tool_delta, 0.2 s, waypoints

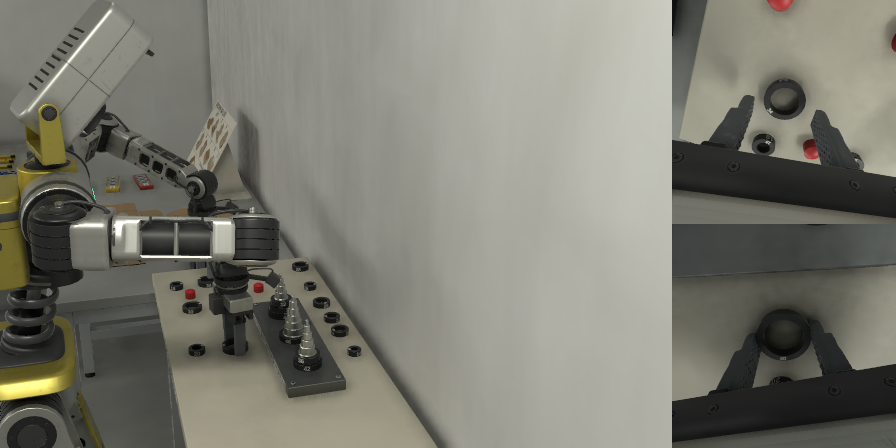R -208 799 1528, 0 100 0, 44 0 -90, 53. L -313 771 1860, 0 100 -1, 50 -1 -86, 62. Base. Camera 813, 0 33 94, 100 0 0

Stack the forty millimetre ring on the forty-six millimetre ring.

R501500492500500500491 L500500500 B500500500
